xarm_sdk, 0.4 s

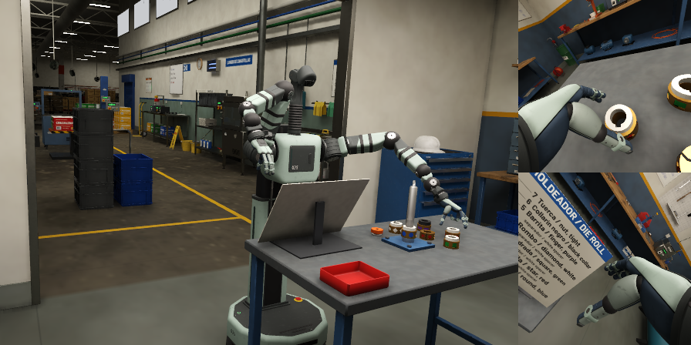R 385 -350 296, 0 0 -100, 100 0 0, 81, tips 13 -10 103, 18 89 104, 3 90 105, -11 90 102. L 606 493 59, 29 -30 -91, -72 -69 -1, 81, tips 13 10 103, 20 -88 105, 5 -89 105, -8 -34 55. Base. Camera 1774 -1180 546, -85 50 -16, 49 87 5
right.set_servo_cartesian([384.6, -349.7, 295.8, -179.9, 0.0, 90.0])
right.set_gripper_position(850)
right.move_thumb(12.5, -10.3, 103.3)
right.move_index(17.7, 89.0, 104.3)
right.move_middle(3.3, 89.6, 105.3)
right.move_ring(-10.5, 89.9, 102.2)
left.set_servo_cartesian([606.1, 492.7, 59.4, -179.7, -24.7, -46.1])
left.set_gripper_position(850)
left.move_thumb(13.0, 10.4, 103.2)
left.move_index(19.9, -88.0, 104.7)
left.move_middle(5.2, -89.2, 105.5)
left.move_ring(-8.3, -34.2, 55.1)
base.move(0.0, 0.0, 0.0)

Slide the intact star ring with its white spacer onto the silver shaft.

right.set_servo_cartesian([384.8, -349.8, 295.7, -179.9, 0.0, 90.0])
left.set_servo_cartesian([601.9, 497.7, 57.9, -179.7, -37.8, -45.2])
left.move_thumb(13.2, 11.1, 103.6)
left.move_index(20.2, -89.0, 104.5)
left.move_middle(5.1, -89.6, 105.4)
left.move_ring(-8.2, -34.2, 55.2)
base.move(-0.2, 0.1, 0.0)
